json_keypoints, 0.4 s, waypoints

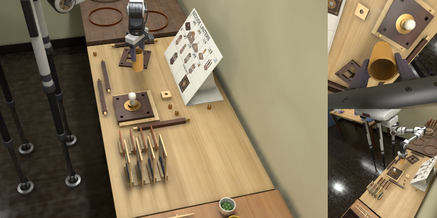R 534 -267 235, 0 -1 -100, -72 -70 0, 50. Base. Camera 297 -1649 1275, 18 69 -70, 97 -23 2
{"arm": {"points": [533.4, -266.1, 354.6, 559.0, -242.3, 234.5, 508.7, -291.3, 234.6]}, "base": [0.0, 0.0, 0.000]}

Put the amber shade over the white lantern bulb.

{"arm": {"points": [490.6, -353.5, 332.4, 517.3, -338.2, 212.2, 463.9, -371.4, 212.5]}, "base": [0.0, -0.1, 0.000]}
